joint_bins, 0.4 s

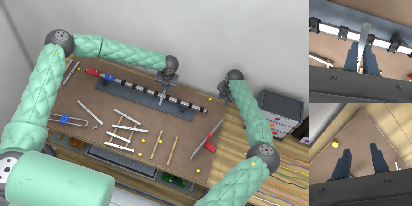R joints 82 23 -104 56 -87 71 -127, 1009 -193 107, 0 0 -100, -34 -94 0, 36. L joints 91 29 -111 87 92 -70 71, 859 102 169, 0 0 -100, 23 -97 0, 11. Torso joints 847. Camera 48 -202 1455, 47 20 -86, 50 -86 7

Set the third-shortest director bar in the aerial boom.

128 128 128 129 128 128 128 83 121 101 130 97 134 128 115 0 129
